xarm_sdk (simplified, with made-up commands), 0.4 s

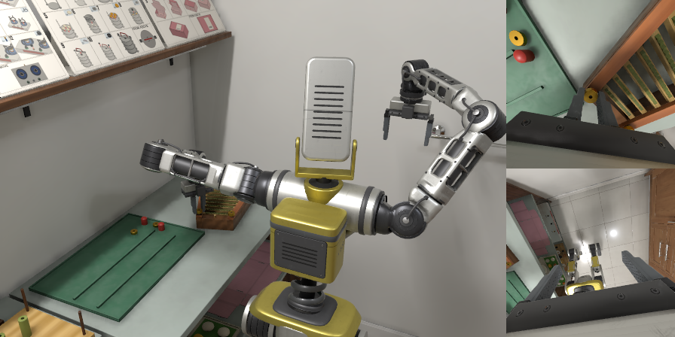R 376 -148 434, 0 0 -100, 0 -100 0, 110. L 257 547 75, 0 0 -100, 80 -60 0, 23. Base. Camera -1030 -328 960, 81 41 -42, 44 -90 -1
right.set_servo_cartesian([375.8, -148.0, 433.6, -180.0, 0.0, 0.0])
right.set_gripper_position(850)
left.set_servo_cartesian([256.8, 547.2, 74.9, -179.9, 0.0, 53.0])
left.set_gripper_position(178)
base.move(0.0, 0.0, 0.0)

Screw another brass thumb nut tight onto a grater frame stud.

right.set_servo_cartesian([375.9, -148.0, 433.5, -180.0, 0.0, 0.0])
left.set_servo_cartesian([256.6, 547.2, 75.1, -180.0, 0.0, 26.2])
left.set_gripper_position(271)
base.move(0.2, 0.0, 0.0)
